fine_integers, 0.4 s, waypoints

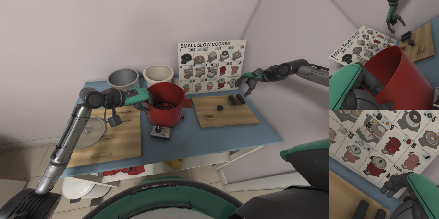R 493 -515 107, 0 0 -100, 100 -6 0, 65, tips 15 7 124, 24 87 126, 6 87 126, -10 40 66, -22 39 59. L 412 0 142, 16 -32 -94, -38 85 -35, 2, tips 16 -36 124, 20 -55 127, 5 -50 126, -13 -53 122, -28 -62 109. Base. Head -9 48. Camera 101 -13 515, 61 -10 -78, -16 -99 1
49268,-51452,10679,22903,21503,4,6538,1486,692,12445,2412,8725,12570,634,8736,12587,-1025,4046,6633,-2182,3913,5930,41156,-32,14185,-6365,29371,-5317,176,1562,-3578,12437,2032,-5518,12691,466,-4990,12565,-1319,-5260,12195,-2804,-6171,10878,0,0,0,-1578,8456

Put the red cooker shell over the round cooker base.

49317,-51423,10690,22911,21499,-7,8747,1488,-446,12442,2410,9832,12564,633,9849,12583,-1029,4056,6645,-2156,3905,5923,41099,-21,14135,-6376,29340,-5403,1975,1484,-2568,12392,2052,-6557,12485,462,-6435,12528,-1318,-6510,12196,-2810,-7271,10884,12,-11,-4,-1574,8457
